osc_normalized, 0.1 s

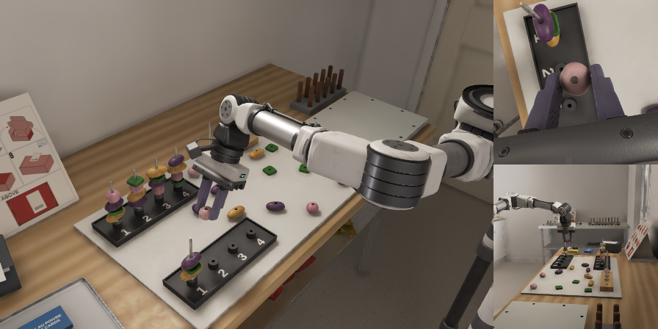R 709 287 978, 9 41 -91, 98 -21 0, 30. Base. Camera 304 924 1643, 36 -73 -58, -88 -47 5

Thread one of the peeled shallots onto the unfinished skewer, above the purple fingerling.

[-0.025, 0.128, 0.048, 0.000, 0.000, 0.000, 0.49, 0.000, 0.000, 0.000]
